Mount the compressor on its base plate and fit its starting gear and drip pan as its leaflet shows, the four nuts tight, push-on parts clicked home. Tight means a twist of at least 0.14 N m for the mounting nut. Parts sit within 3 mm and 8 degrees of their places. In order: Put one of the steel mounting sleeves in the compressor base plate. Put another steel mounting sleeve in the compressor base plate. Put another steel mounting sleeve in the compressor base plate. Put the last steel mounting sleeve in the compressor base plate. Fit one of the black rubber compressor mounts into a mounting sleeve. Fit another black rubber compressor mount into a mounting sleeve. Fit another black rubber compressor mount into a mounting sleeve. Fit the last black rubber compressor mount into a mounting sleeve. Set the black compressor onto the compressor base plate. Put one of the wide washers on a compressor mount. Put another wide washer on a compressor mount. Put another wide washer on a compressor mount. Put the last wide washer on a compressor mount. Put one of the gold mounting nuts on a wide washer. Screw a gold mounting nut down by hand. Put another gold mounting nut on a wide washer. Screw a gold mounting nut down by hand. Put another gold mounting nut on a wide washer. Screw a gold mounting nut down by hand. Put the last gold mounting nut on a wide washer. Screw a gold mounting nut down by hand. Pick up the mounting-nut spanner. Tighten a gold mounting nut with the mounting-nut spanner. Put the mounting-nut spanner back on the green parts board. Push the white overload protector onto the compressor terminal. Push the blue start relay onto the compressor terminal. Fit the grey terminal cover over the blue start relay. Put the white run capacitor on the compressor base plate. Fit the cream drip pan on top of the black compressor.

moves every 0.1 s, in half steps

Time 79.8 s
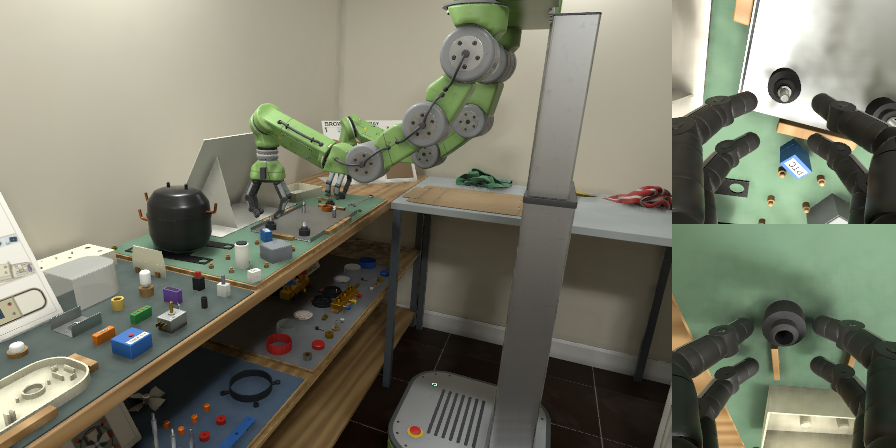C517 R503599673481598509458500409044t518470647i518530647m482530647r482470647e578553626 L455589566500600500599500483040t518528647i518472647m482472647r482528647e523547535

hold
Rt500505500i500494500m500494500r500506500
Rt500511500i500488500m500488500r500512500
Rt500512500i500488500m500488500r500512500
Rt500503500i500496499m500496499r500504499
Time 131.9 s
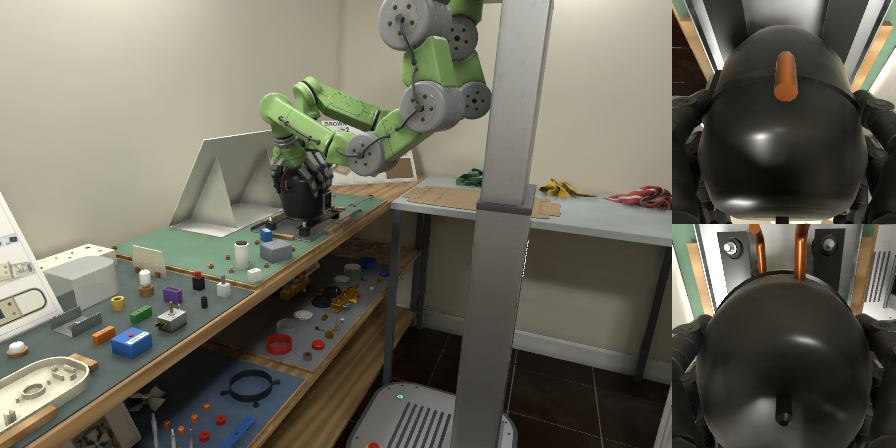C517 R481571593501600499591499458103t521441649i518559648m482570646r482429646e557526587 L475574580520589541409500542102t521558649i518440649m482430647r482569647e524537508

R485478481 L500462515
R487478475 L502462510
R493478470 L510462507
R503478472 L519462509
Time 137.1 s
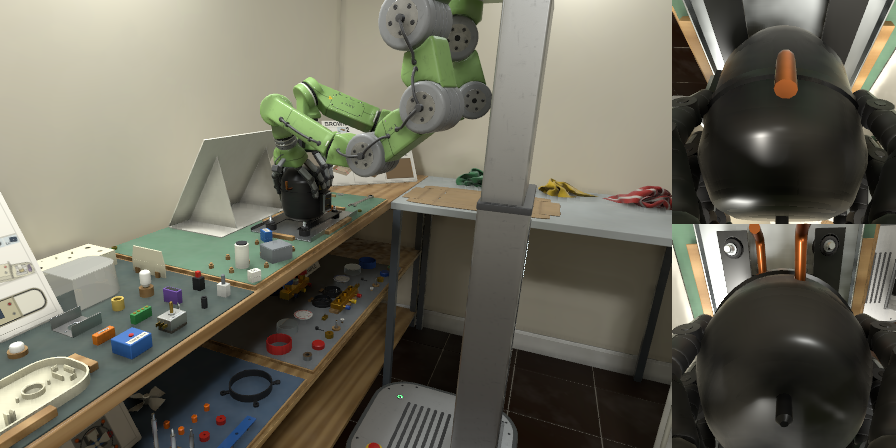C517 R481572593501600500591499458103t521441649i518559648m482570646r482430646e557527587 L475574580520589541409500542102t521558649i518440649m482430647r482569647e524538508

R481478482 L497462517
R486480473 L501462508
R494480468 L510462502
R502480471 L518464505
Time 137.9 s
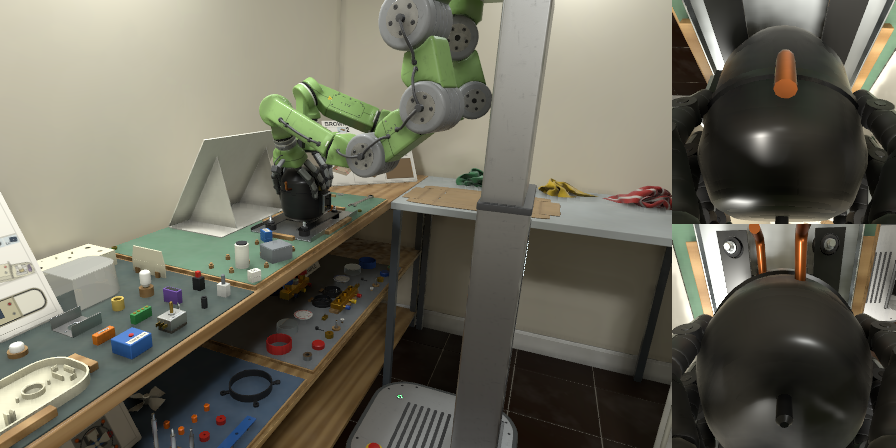C517 R481572592501600500591499458103t521441649i518559648m482570646r482430646e557527587 L475574579519589542409500542102t521558649i518440649m482430647r482569647e524538508

R483484486 L498466521
R485484476 L501466513
R493484470 L509468505
R501486473 L517468508
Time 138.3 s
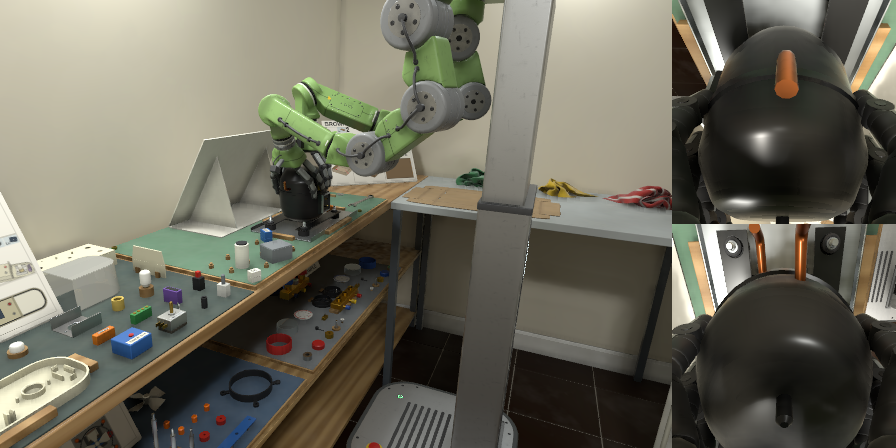C517 R481572592500600500591500458103t521441649i518559648m482570646r482429646e556527587 L474574579519589542409500543101t521558649i518441649m482431648r482569647e523538508

R505486478 L521468512
R504486485 L520468520
R501486488 L518470525
R498488486 L514472522
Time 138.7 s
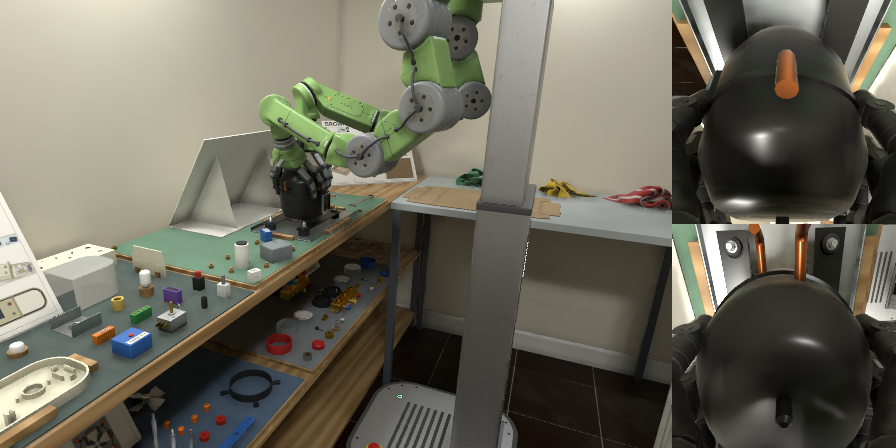C517 R481572592501600500591499458103t521441649i518559648m482570646r482429646e557527587 L475574579519589542409500542102t521558649i518440649m482431647r482569647e523538508

R495492480 L512474517
R495500480 L511482515
R495508480 L512492517
R495516480 L512500517
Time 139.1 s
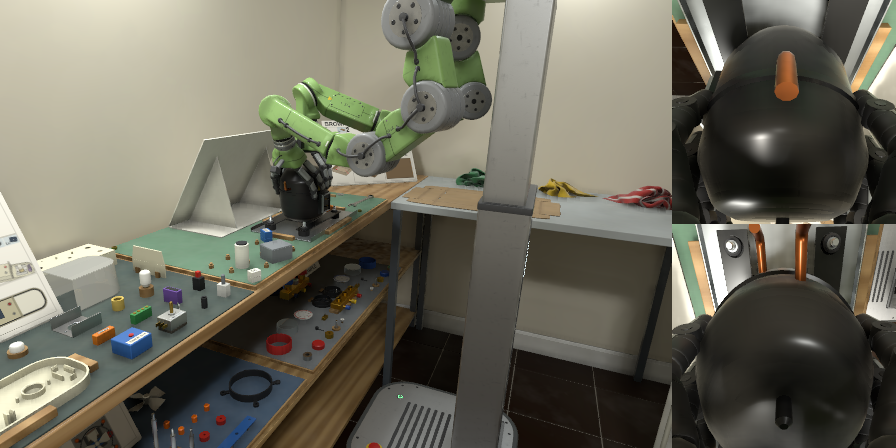C517 R481572592500600500591500458103t521441649i518560648m482570646r482429646e556527587 L475575579519589542409499542102t521558649i518440648m482431647r482569647e523538508

R496524482 L512506517
R496524482 L512508517
hold
hold
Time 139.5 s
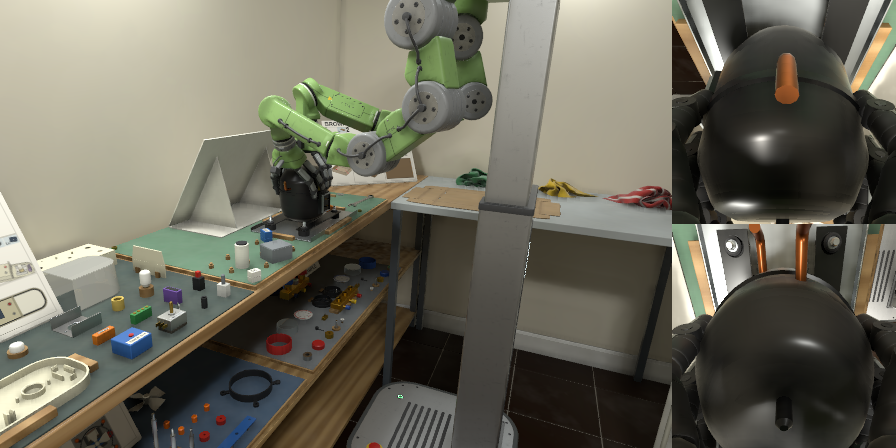C517 R481572592500600499591500458103t521441649i518560648m482571646r482430646e555527587 L474575579519588543409500542102t521558649i518440648m482430647r482569647e522538509

R501524487t499517501i500471501m500474505r500527505 L510508513t499483501i500528501m500528505r500468504
R502524490t500499500i500500501m500500501r500500501 L508506507t501500500i500500501m500500501r500500501
R502524495i500501500m500501500r500499500 L506506504t500501500i500499500m500499500r500501500
R505522498t500499500i500501500m500501500r500499500 L504506500t500501500i500498500m500499500r500501500
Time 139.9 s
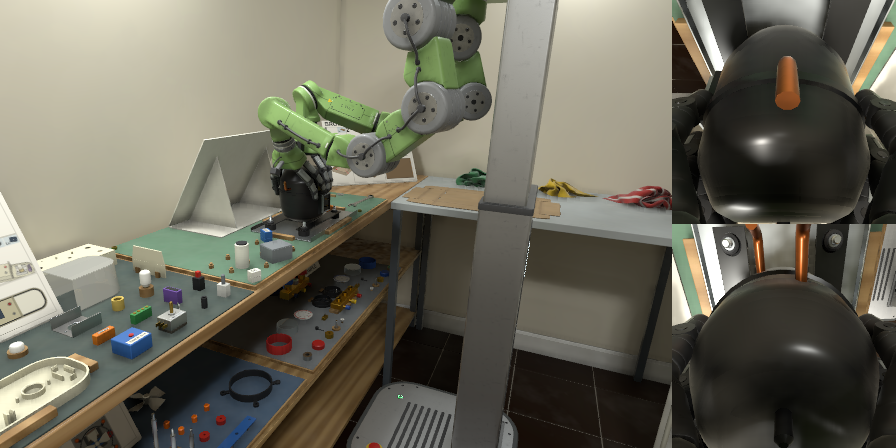C517 R481575592500600498591500458110t521438648i518564648m482575645r482424645e555528587 L475575580520588544410500543107t522561648i518438648m482428647r482572646e523538509

R504510500t500500501i500500501m500500501r500501502 L502504499t499501501m500499500r500500501
Rt500499501i500500501m500499502r500501502 Lt500502501i500498501m500499500r500501501
Rt499489499i500509499m500503499r500497499 Lt499512499i500490499m500492496r500507498
Rt497481494i500518494m500508495r500493495 Lt498519495i500483495m500485491r500514493
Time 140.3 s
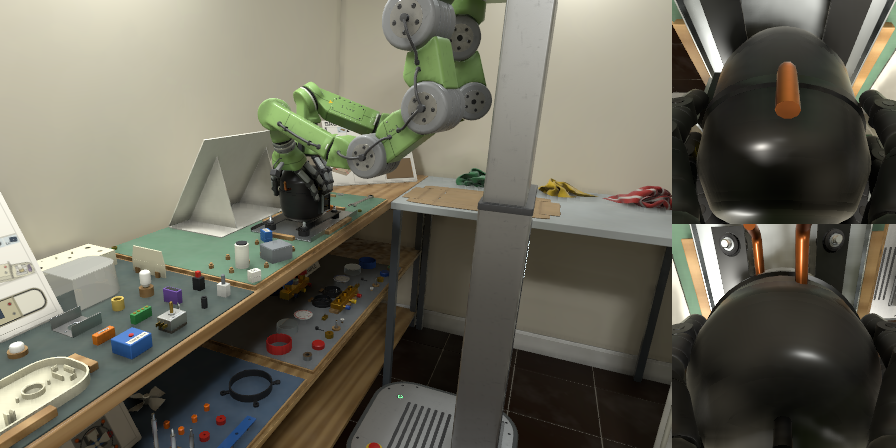C517 R481575592499600498591500457122t521431648i518569648m482580644r482419643e556529587 L475576579520587544410499543122t521569648i518431648m482423645r482577645e523539508

Rt498479490i500520491m500514490r500488490 Lt498521491i500481491m500480486r500519487
Rr500488490 Lt498514492m500488491r500512491
Rt499494496m500504497r500492494 Li500492495m500497497r500503497
R503494501m500497502r500500501 L504494498t499502498m500503502r500497502
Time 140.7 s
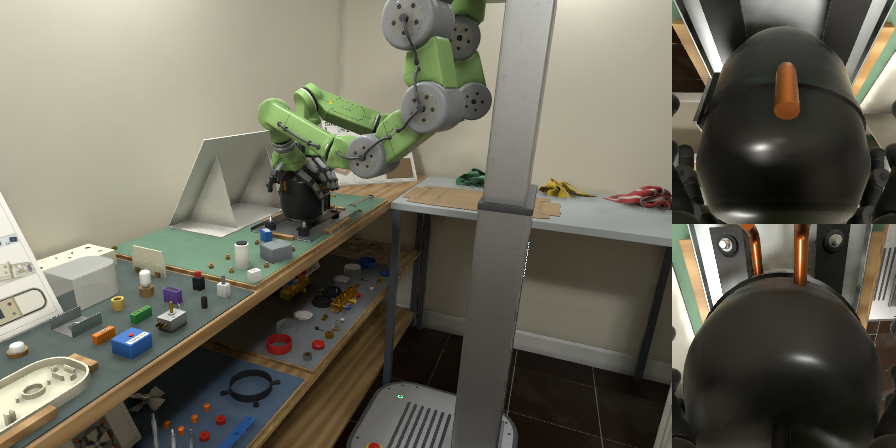C517 R481576592499600498590500457126t519413639i518586639m482591636r482408635e557529587 L475576579520587544410499543126t519586639i518415640m482409635r482590636e523539508

R502480499m500495504r500504504 L504482498m500504504r500496503
R502466499m500496503r500506505 L502466499m500504503r500497502
R502454499 L502452499
R502446499 L502446499m500502501
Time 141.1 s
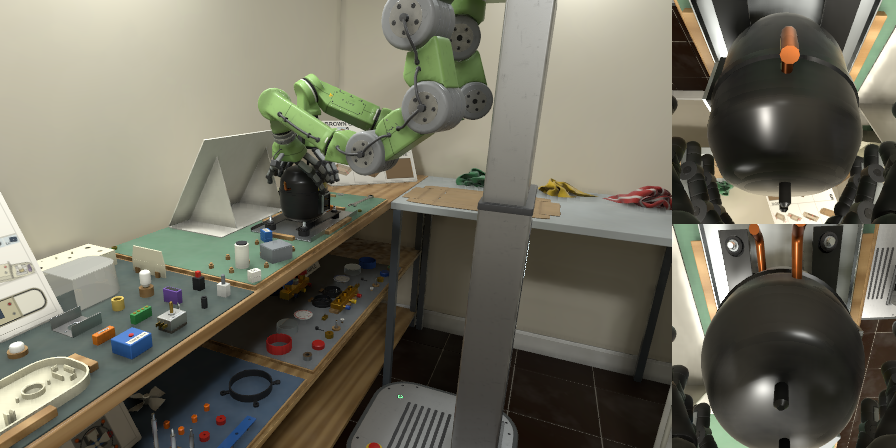C517 R481568592499600499590500457126t518414640i518586639m482587639r482413639e556526587 L475568579520587544409499543126t518586639i518415640m482413639r482587639e522537509

R502442499 L502444499
R502446499 L502446499
R502456499 L502454499
R502468499 L502468499
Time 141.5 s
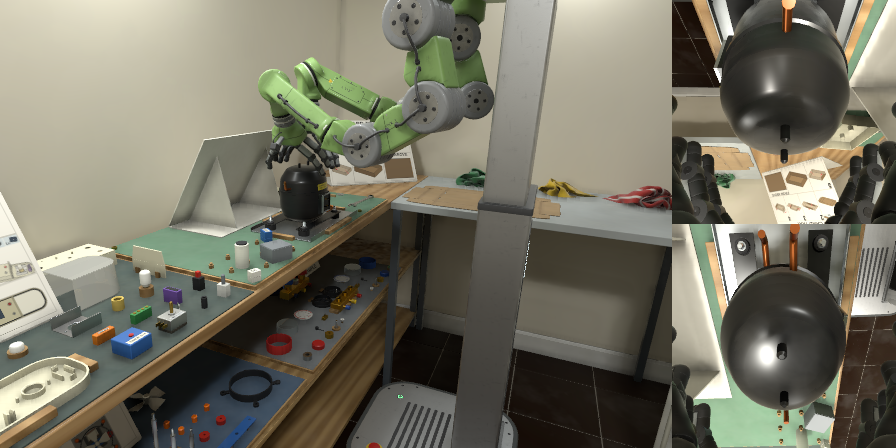C517 R481558592499600499590500457126t518414640i518586639m482586639r482414639e555520587 L475558579520587544409499542126t518586639i518415640m482414639r482587639e520533510

R502482499 L502484499
L502494499
hold
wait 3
R503500501 L503500501
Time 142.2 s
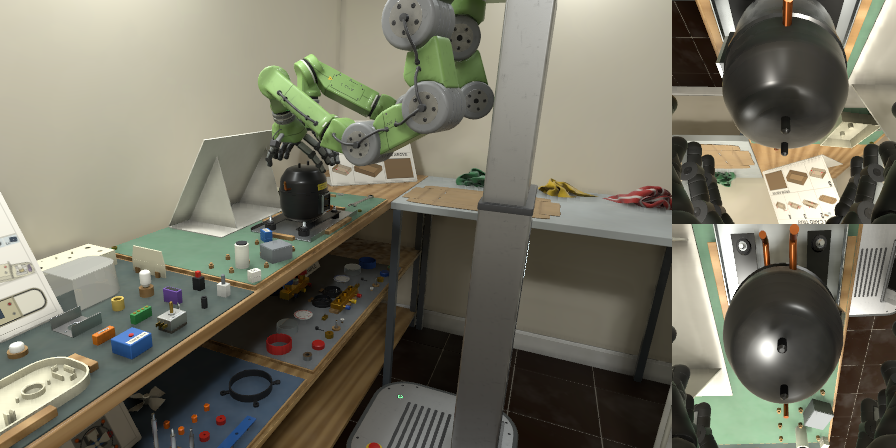C517 R481557592499600498590500457126t518414640i518586639m482586639r482414639e554518587 L475557579520587544410499543126t518586639i518415640m482414639r482587639e520532510

R502500504 L503500503
hold
hold
hold
R507510521500502500500
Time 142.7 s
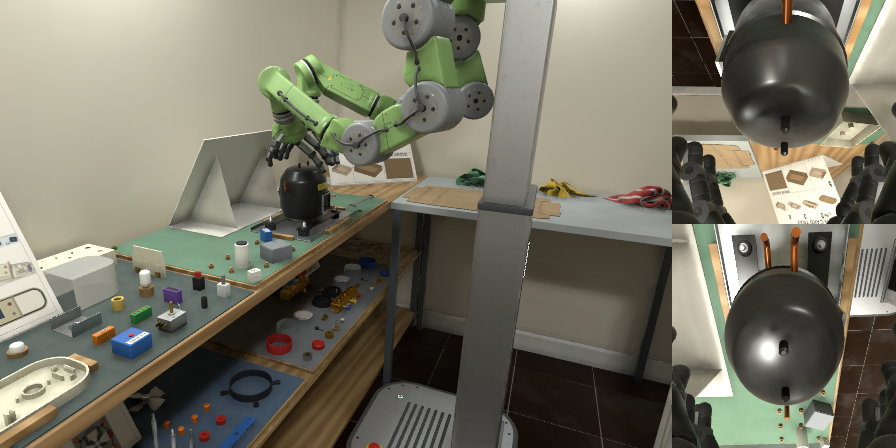C517 R481557593499600498590500457126t518414640i518586639m482586639r482414639e554518588 L475557580520587544410499543126t518586639i518415640m482414639r482587639e520532510

R513522544500504500500
R517532567502508499500
R519538581502508499500
R521544589502508499500
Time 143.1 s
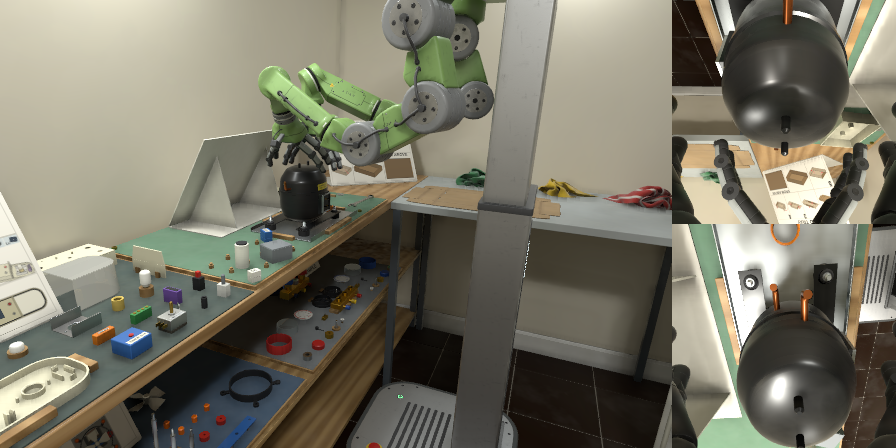C517 R484563606500600499588500453126t518414640i518586639m482586639r482414639e556522591 L475557580520587544410499543126t518586639i518415640m482414639r482587639e520532510

R521544589502510499500
R522542587502510499500
R519540581503508501500
R516532565503506501500
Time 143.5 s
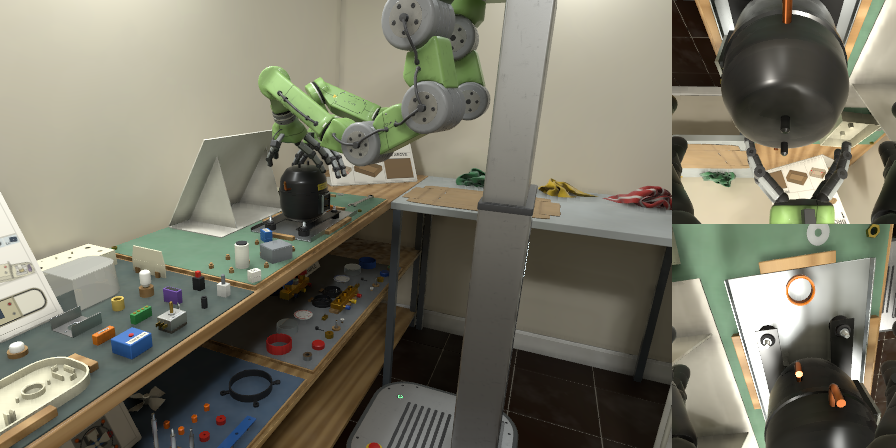C517 R488573624501600499585499448126t518414640i518586639m482586639r482414640e557526596 L475557580520587544410499543126t518586639i518415640m482414639r482587639e520532510

R512520545503504501500
R507510521
hold
hold
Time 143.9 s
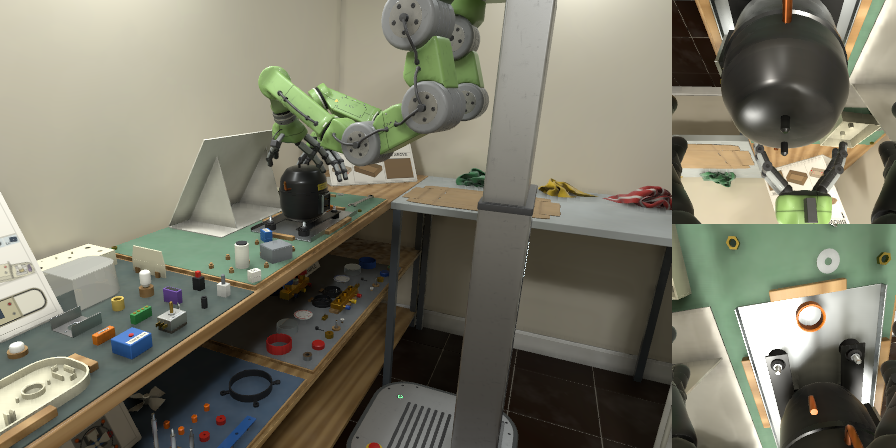C517 R489576631500600500584500446126t518414640i518586639m482586639r482414640e557528597 L475557580520588544410499543126t518586639i518415640m482414639r482587639e520532510

hold
hold
hold
Rt500502501i500498501m500498501r500502501
Rt500506504i500494504m500494504r500506504
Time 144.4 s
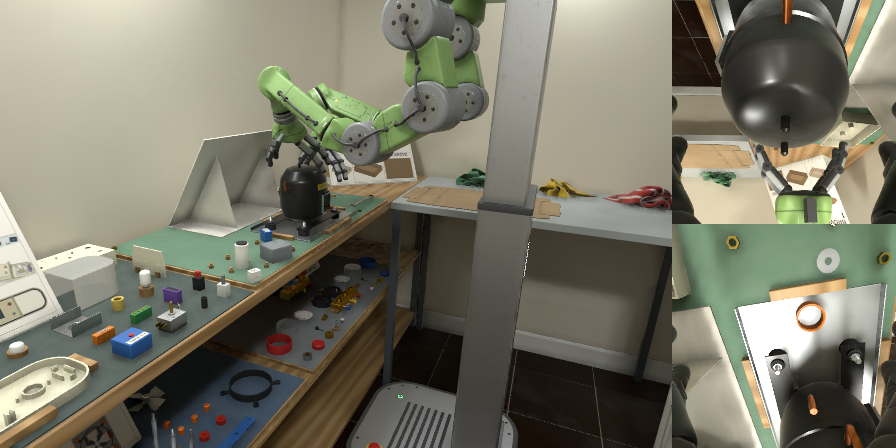C517 R489576631500600500584500446126t518415640i518585639m482586640r482415640e557528597 L475557580520587544410499543126t518586639i518415640m482414639r482587639e520532510

Rt500510506i500490506m500490506r500510506
Rt500510506i500490506m500490506r500510506
Rm500492504
Rr500504502
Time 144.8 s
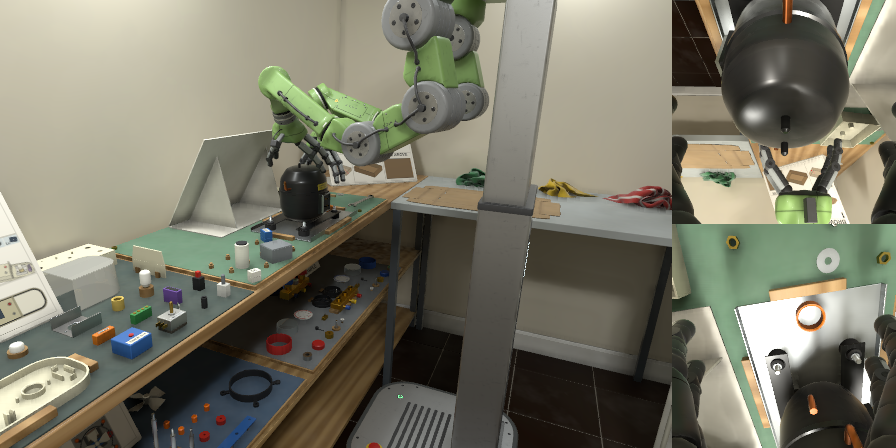C517 R489576631500600500584500446126t518425647i518575646m482575646r482425646e557528597 L475557580520587544410499543126t518586639i518415640m482414639r482587639e520532510

Ri500498501m500498501
Ri500499501
Rt500503500i500496501m500496501r500503501
R504502500500502500500t500508499i500490500m500490500r500509500
R507504501t500511500i500488500m500488500r500512500
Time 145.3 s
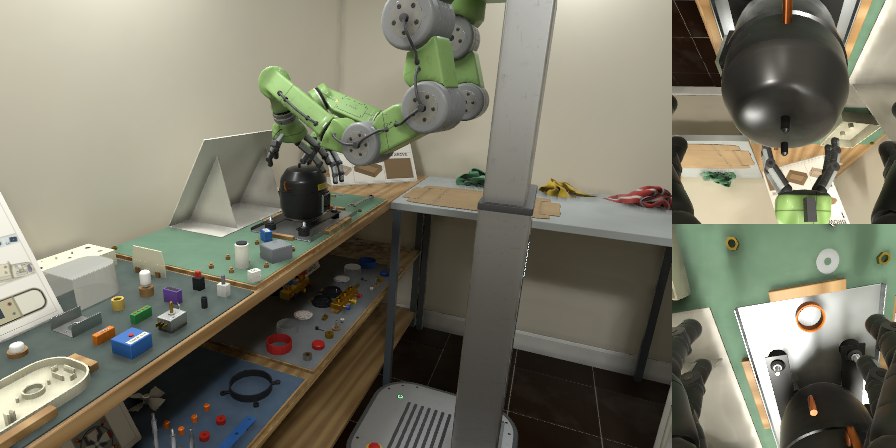C517 R489576631500600500584500445120t518432647i518567647m482567647r482432647e557528597 L475557580520587544410499543126t518586639i518415640m482414639r482587639e520532510

R512506501502502499500t500510500i500489500m500489500r500511500
R512506501t500508500i500489500m500489500r500511500
R514508502502502499500t500506500i500488500m500489500r500511500
R514510502501502497500t500505500i500489500m500489500r500511500
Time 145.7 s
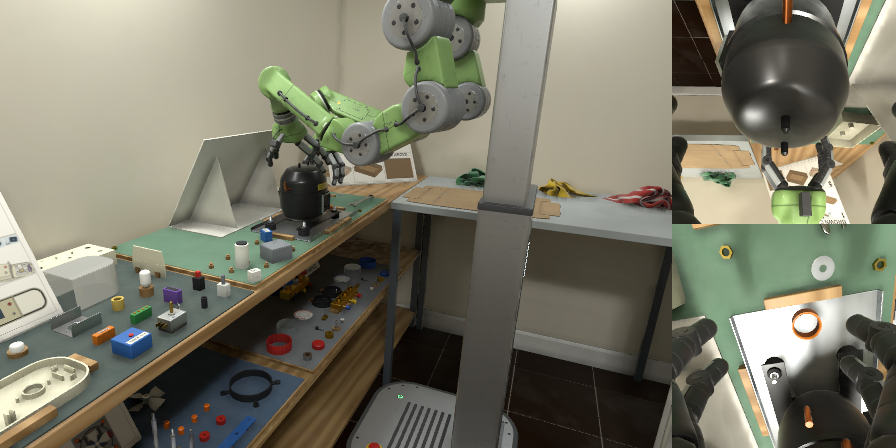C517 R492578631501600501583500444095t518442647i518553647m482553647r482446647e559529597 L475557580520587544410499543126t518586639i518415640m482414639r482587639e520532510

R517514503503504497500t500506500i500489500m500489500r500511500
R518514505t500507500i500488495m500489495r500511497
R520514504504502498500t500508500i500488491m500488491r500511493
R521516504504504498500t500509500i500488486m500488486r500512487
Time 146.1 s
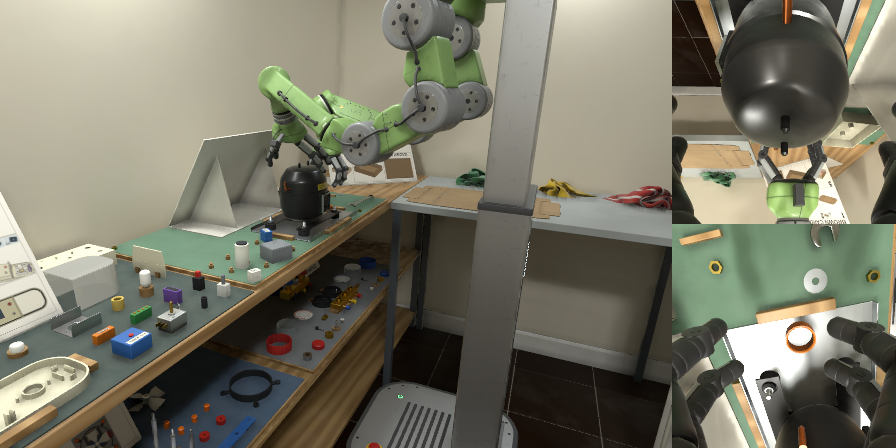C517 R495581633503600503582499443071t518451647i518538641m482538641r482460642e561530596 L475557580520587544410499543126t518586639i518415640m482414639r482587639e520532510

R524516505504504498500t500509496i500489488m500489488r500512486
R522516505504504498500t500509492i500490492m500489492r500511490
R522516505503504497500t500509490i500497497m500497497r500505496
R522518505503504497500t500512487i500497499m500497499r500503499
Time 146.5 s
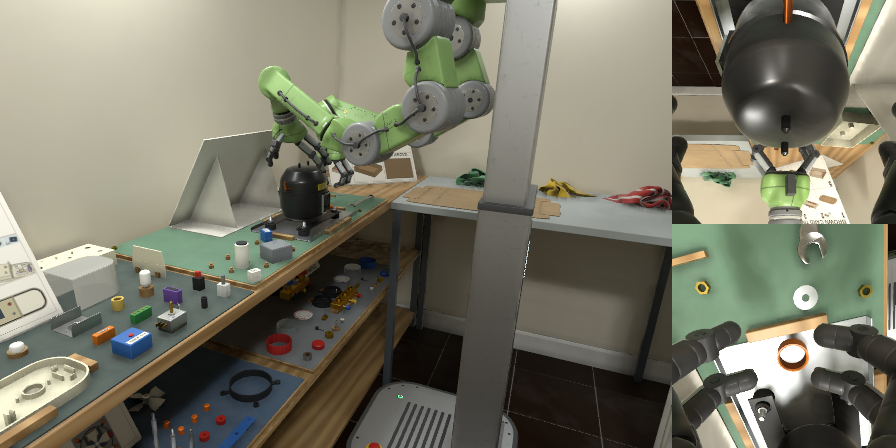C517 R500585634505600505580499440049t518463638i518528631m482528631r482472631e564532595 L475557580520587544410499543126t518586639i518415640m482414639r482587639e520532510

R522516505504504498500t500511491i500498500m500498500r500503500
R521516504504504498500t500509495
R521516504504502498500t500500503i500496499m500496499r500504499
R522518505504502498500t500503501i500486494m500486494r500514494
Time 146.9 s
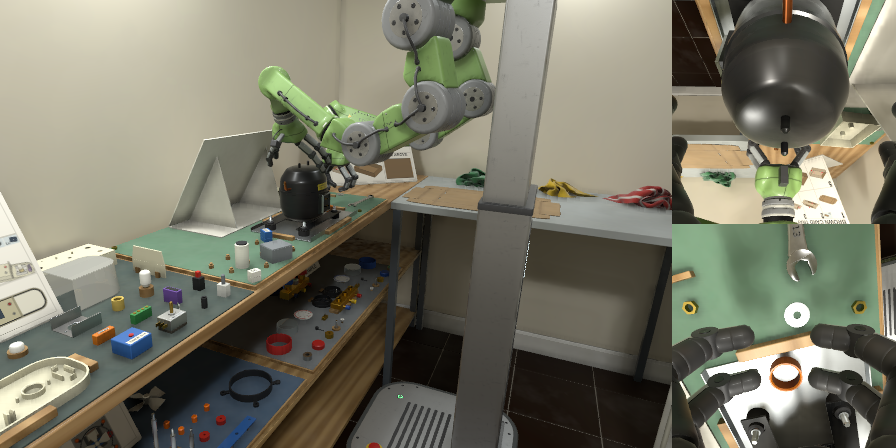C517 R504589635506600507579500438037t518472633i518525630m482525630r482475630e567534593 L475557580520587544410499543126t518586639i518415640m482414639r482587639e520532510

R521516504504504498500t500498499i500499500m500499500r500501500
R520514504504504498500t500504497i500501501m500501501r500499501
R517514503t500501498i500507503m500507503r500493503
R517512503501502497500t500502499
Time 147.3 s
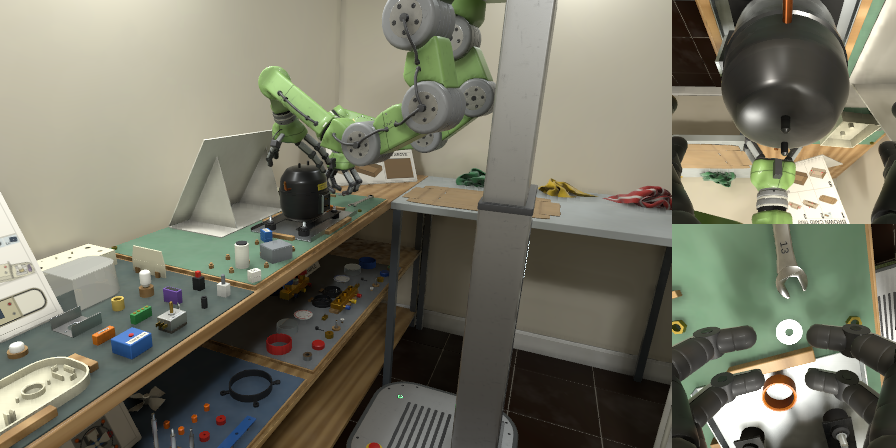C517 R508592637507599509577500437034t518474631i518524630m482524630r482476630e570536592 L475557580520587544410499543126t518586639i518415640m482414639r482587639e520532510

R514510502504502498500
R512508503504502498500
R510506502502502499500
R509506500
